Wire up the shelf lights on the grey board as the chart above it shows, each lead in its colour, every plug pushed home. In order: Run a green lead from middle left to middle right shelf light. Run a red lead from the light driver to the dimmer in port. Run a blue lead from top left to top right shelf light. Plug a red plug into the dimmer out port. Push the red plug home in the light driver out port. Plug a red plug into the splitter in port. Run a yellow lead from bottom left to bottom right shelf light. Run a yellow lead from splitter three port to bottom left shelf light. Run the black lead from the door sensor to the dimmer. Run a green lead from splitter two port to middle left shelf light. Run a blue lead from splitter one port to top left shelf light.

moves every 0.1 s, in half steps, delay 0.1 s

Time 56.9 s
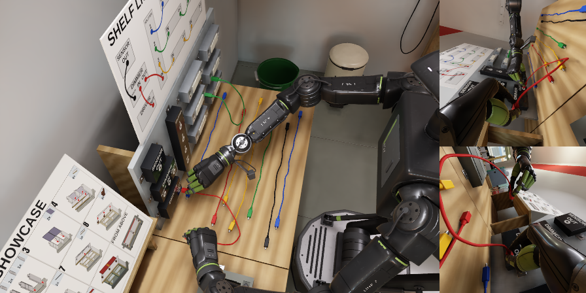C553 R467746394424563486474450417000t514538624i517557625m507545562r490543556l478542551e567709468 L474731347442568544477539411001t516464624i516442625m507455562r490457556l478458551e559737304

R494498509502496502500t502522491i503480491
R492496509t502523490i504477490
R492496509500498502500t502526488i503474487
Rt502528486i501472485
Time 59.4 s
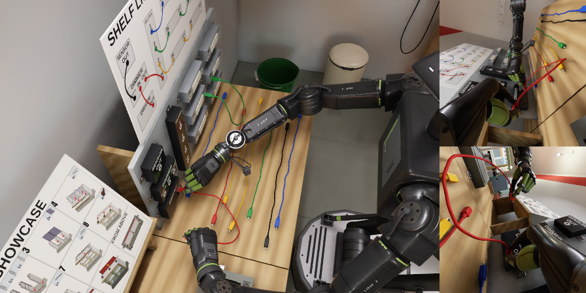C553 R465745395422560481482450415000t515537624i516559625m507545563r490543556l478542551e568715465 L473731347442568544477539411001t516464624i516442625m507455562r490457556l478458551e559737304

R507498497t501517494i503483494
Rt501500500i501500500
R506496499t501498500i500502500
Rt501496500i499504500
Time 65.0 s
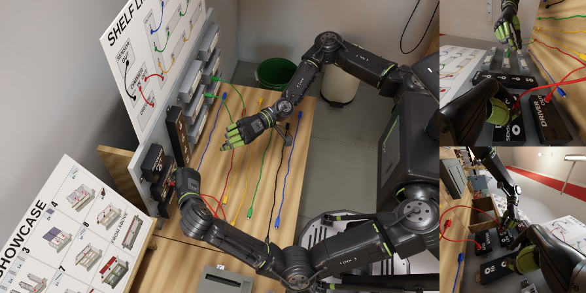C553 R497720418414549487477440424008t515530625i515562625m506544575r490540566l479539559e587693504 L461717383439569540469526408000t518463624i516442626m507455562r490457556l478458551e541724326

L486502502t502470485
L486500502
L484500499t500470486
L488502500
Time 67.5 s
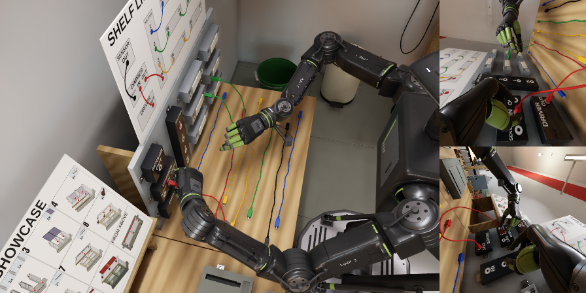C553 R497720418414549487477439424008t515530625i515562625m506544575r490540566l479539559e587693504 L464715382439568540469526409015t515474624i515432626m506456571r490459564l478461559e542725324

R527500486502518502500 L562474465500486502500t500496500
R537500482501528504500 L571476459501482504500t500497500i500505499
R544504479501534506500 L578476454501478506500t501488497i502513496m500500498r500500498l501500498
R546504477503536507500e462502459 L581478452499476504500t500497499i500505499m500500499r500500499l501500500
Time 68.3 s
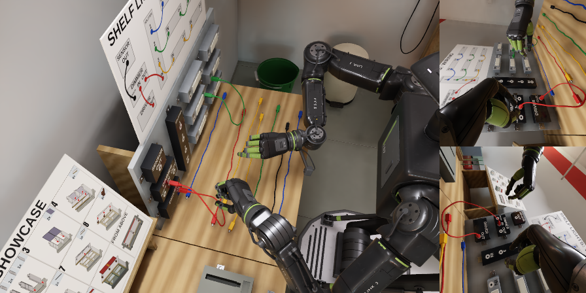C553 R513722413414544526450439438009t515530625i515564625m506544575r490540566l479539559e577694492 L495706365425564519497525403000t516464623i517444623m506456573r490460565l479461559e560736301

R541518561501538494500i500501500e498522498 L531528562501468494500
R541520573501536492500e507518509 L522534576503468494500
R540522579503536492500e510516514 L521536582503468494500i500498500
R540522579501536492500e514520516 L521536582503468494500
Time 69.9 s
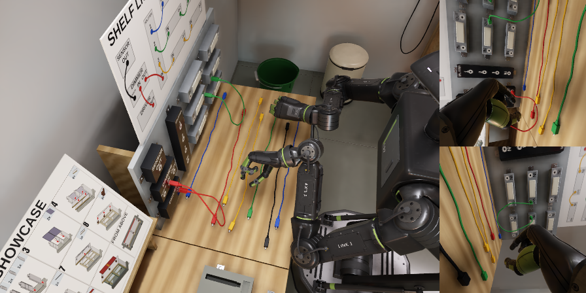C553 R547739476487566574403475504009t515529625i515564625m506544575r490540566l479539559e611744499 L516736395451572451577510437010t515471625i515435625m506456574r490460566l479461559e561752349

R536518579494524475500e548566453 L529536482485470492500e587550575
R530520576494522477500e535550457 L525538482487470492500e572532554
R516526565495518479500e522538463 L515540482489470494500e551520535
R491536553497512483500e514524474 L499546484494470497500e523510508
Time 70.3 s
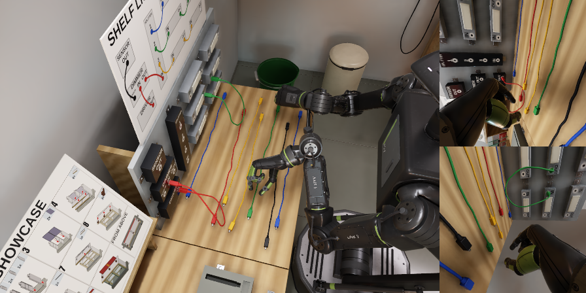C553 R554745493511570570402494521009t515529625i515564625m506544575r490540566l479539559e620756490 L521745392469569435590500456010t515471625i515435625m506456574r490460566l479461559e576761362

R465542541496506489500t501491500i500509500 L478550486500474498500t500509500i499491500e498502489
R440540531499500496500t501479500i500521500 L454544495504480501500t500521500i499479500e474490484
R425530524500498500500t500468500i499532500 L437530504504488501500t500531500i499469500e454476485
R418516519i500526500 L427514515502494500500i500476500e448468496
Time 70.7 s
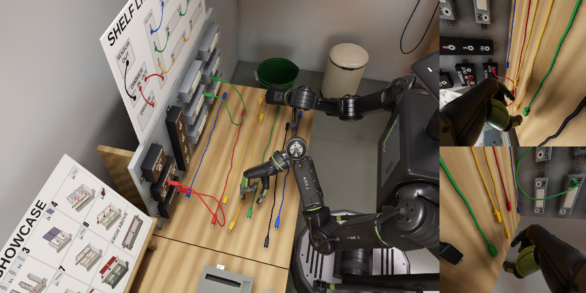C553 R542754502517570569403501524037t515511625i515584626m506544575r490540566l479539559e617756488 L513754390480570431596499471038t515489625i514416626m506456574r490460566l479461559e572758359

R414502519t500484499 L420502520e448462506
R414496521 L420498522e450458510
R416496521 L419496524e452454511
R416496519t500499500 L417496523e450448510
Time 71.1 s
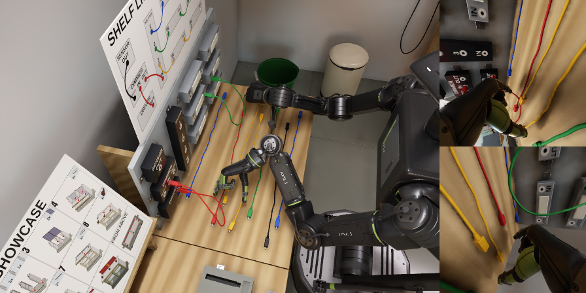C553 R524755507518570569403501524060t515496624i515598625m506544574r490540566l479539559e605751486 L494755395481570431596499473059t515503625i515403626m506456574r490460566l479461559e560749361

R416494519 L419496524e450442510
R418494517 L424498522502502502500e457442515
R429494515 L432498520e465446517
R450492510 L453496515e474456512
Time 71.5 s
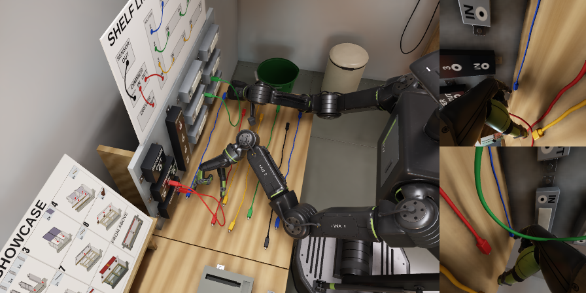C553 R507756512518570569403501524061t515495625i515598625m506544574r490540566l479539559e593744483 L477756400481570431596499473059t515504625i515403626m506456574r490460566l479461559e550736365

R469492503 L474496508e481470505
R486492498 L489496502
R497494495500498502500
hold
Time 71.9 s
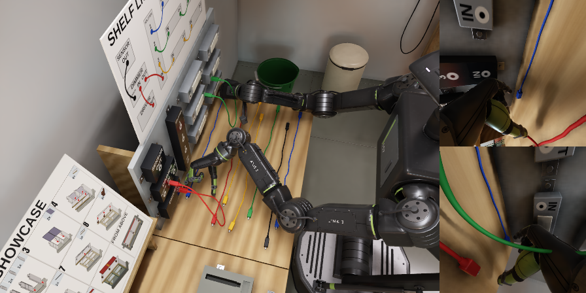C553 R502755512516571569403500523061t515495625i515598625m506544574r490540566l479539559e590742482 L473755401481570431596500473059t515504625i515403626m506456574r490460566l479461559e548732365

hold
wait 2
R501496496 L501498496
hold
R501498496
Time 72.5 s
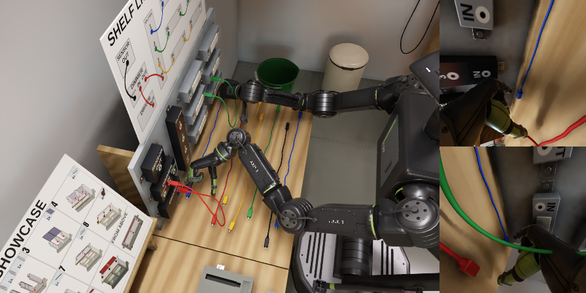C553 R502755512516571569403500523061t515495625i515598625m506544574r490540566l479539559e590742482 L473756401480570432596500472059t515504625i515403626m506456574r490460566l479461559e548732365

R501498496
hold
Rt500503500i500497500 Lt500499500i500501500
R502498500500496500500t500504500i500495500 L500500498t500495501i500506501
R502500502500488500500t500504500 L498502498500502500500t500500499i500501500
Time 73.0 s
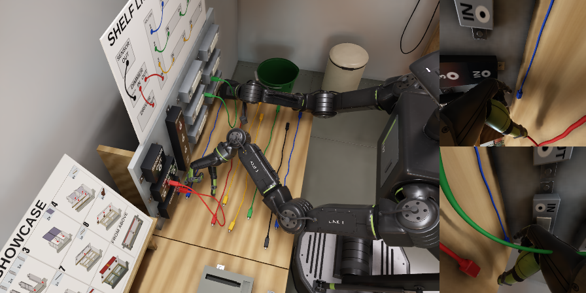C553 R502755512516571569402500522058t515497625i515597626m506544574r490540566l479539559e590742482 L473756401480570432596500472058t515503625i515404626m506456574r490460566l479461559e548732365

R503502505500480500500t500504500i500497500 L496504497500502498500t500493501i500507501m500500499r500500499
R503504507500474500500t500507501i500494501m500500499 L494506497502502498500t500502499i500497499m500500501r499500500
R503506507500474500500t500501500i500499500m500500499 L494508499502502498500m500500501
R503508505500478498500t500508500i500491500r500500499 L494510497m500500501r500500501
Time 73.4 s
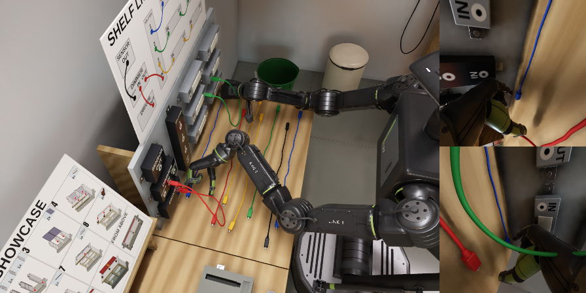C553 R502756513506571570400500509051t515501625i515592626m506544574r490540566l479539559e594744485 L472757401480571432596499471051t515499625i515409626m506456574r490460566l479461559e548732365

R502510502500486500500t500498499i500502499m500500501r500500501 L496512497
R502514500m500500501 L500514498500502500500
R502512498r500500501 L502512498
R502512498498500498500i501503500 L500508498
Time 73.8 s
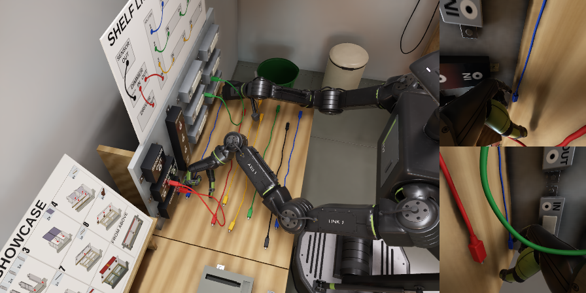C553 R502759514498571571400500498050t515503624i514592625m506544574r490540566l479539559e598745488 L471760401480571432595498470057t515503624i515404625m506456575r490460566l479461559e548733365

R502510498 L500504498
R503508496
Ri503496501
Rt499505500i500495500 Lt500496500i500504500
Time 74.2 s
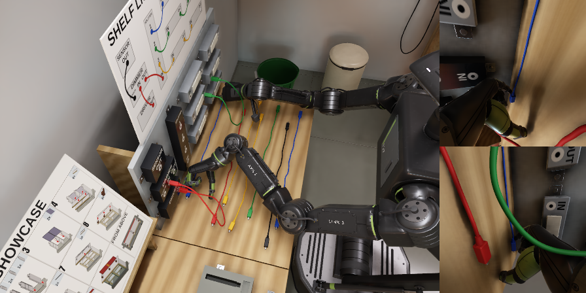C553 R502761514499571570400501497052t515502624i515594625m506544575r490540566l479539559e599746488 L471762401480571432595498470057t515503624i515404625m506456575r490460566l479461559e549733365

Rt500513500i500487500 Lt500487500i500513500
Rt500513500i500487500 L502498498
Rt500512500i500487500 Lt500488500i500512500
R502498498t500510500i500488500 Lt500489500i500512500
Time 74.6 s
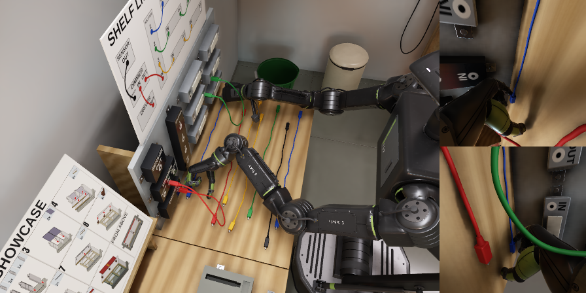C553 R502761514499571570400501497037t515512624i515583625m506544575r490540566l479539559e599746488 L471762401480571432595499470042t515493624i515414625m506456575r490460566l479461559e549733365

Rt500509500i500488500 Lt500489500i500512500
Rt500508500i500488500 Lt500491500i500512500
Rt500509500i500495500 Lt500491500i500511500
Rt500503500i500495500 Lt500491500i500505500
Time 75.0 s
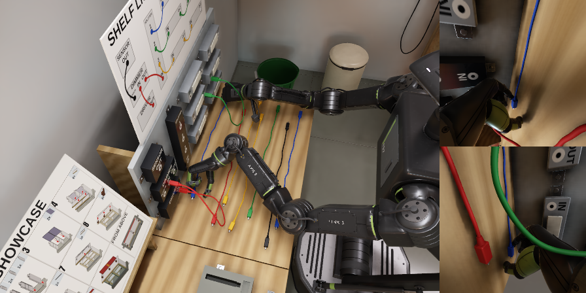C553 R502761514499571570400501497017t515523624i515568625m506544574r490540566l479539559e599746488 L471762401480571432595499470022t515480624i515429625m506456575r490460566l479461559e549733365

Rt500503500 Lt500498500
Rt500502499i500495499r500500499 Lt501491498i502512497m500500498r500500498l500500499
Rt501512497i502486496m500500497r500500497l500500498 Lt500499499i500503499m500500499r500500499l500500501
Rt502521493i504478492 Lt501487496i502513496m500500498r500500498l500500499
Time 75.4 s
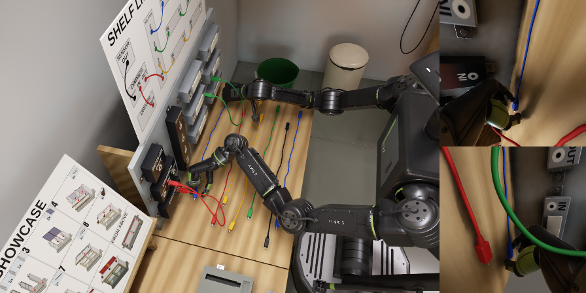C553 R502761514499571570400501497011t515528624i515565625m506544574r490540566l479539559e599746488 L471762401480571432595499470009t515472624i516438624m506456574r490460566l479461559e549733365

Rt502523492i504477491m500500497r500500497l501500497 Lt500500501i500498501m500500501r500500501l500500501
Rt501511497i501491497m500500497r500500497 Lt501489497i501510497m500500499r500500499l500500499
Rt501502500i499499500m500500497r500500497l501501498 Lt502480493i503519492m500500497r500500497l501500497
Rt502500500i500502501m500500497r500500497l500500498 Lt503478492i504521491r500500497l501500497
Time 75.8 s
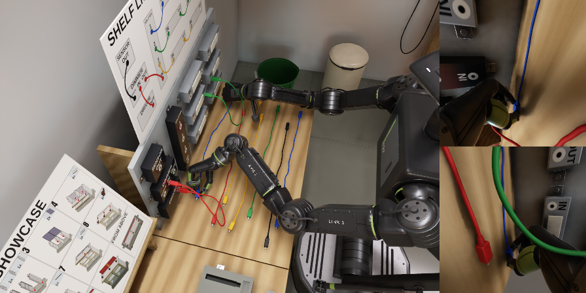C553 R502761514499571570400501498001t514534623i516557623m506544570r490540562l479539556e599746488 L471762401480571432595499470002t515467623i516442623m506456573r490460565l479461559e549733365

Rt501499500i499503501m500500497r500500497l500500498 L503498496t501486496i502513496m500500497r500500497
R502496498t501500500i500501501m500500497r500501498l500500498 Lt501492498i501507498m500500497r500500497l501499498
Rl500501499 Lt501496499i500503499m500500497l501500498
R502498498t500501500i500499500m500501500l500501500 Lt501498500i500501500m500500497r500500497l500500498
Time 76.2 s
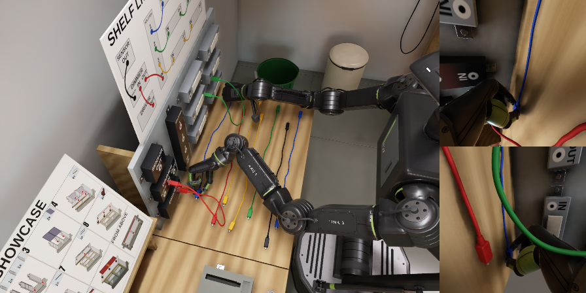C553 R502761514499571570400501497004t516533623i516560624m506544567r491540559l479540554e599746488 L471762401480571433595499470002t515466623i516443624m507456569r490460561l479461555e549734365

Rm500500501r499501501l500500501 L503500496t501500500i500499500m500500497r500499497l500500498
Rt500500501m500500502 Lt501501500i500499500r500499498l500499499
R504498499i500500501m500499502r500500502l500499502 Lt500499500i500501500m500500499r499498500l500499500
Rt500499500i500501500m500500503r500500502 L504500499t500499500i500500501m500500502r499499502l500499501
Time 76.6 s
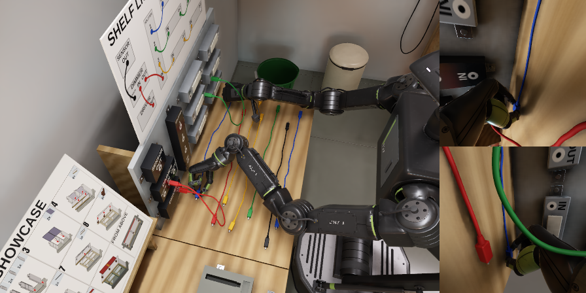C553 R502761514499571570400501497004t515532624i516560625m506544568r490541560l478540554e599746488 L471762401480571432595499470004t515468623i516441624m507456566r491459558l479460553e549734365

Ri500499500r500499502l501500502 Lt500500501m500500503r500500503l500500502
R502500498t500498500i500503500m500500502r500500502l501500502 Lm500500504r500501503l500501502
Rt499497501i499504501m500500502r500500502l500500502 L503498496m500500503r500501503l500501502
R503500496i499505501m500500502r500500502 Li500501500m500500503l500500502
